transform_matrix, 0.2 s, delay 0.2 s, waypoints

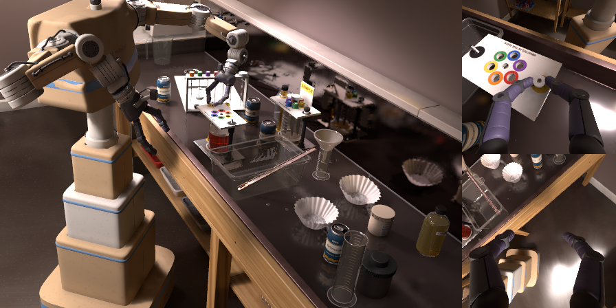R 415 -419 370, 54 17 -82, 3 -98 -18, 84, tips 0 -51 146, 0 50 146. L 378 258 190, -21 -74 -64, -96 28 0, 16, tips 0 17 147, 0 -16 147. Base. Camera 885 -1582 1059, -19 84 -50, 96 26 7
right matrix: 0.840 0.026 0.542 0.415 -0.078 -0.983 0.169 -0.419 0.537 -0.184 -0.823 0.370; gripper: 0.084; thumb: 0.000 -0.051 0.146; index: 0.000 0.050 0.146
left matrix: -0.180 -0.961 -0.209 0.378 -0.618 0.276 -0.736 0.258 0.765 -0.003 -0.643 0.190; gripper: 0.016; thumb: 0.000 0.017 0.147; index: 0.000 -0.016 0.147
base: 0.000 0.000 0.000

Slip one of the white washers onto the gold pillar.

right matrix: 0.839 0.026 0.543 0.415 -0.076 -0.983 0.165 -0.420 0.538 -0.180 -0.824 0.370
left gripper: 0.032; thumb: 0.000 0.027 0.146; index: 0.000 -0.026 0.146
base: 0.000 0.000 -0.001
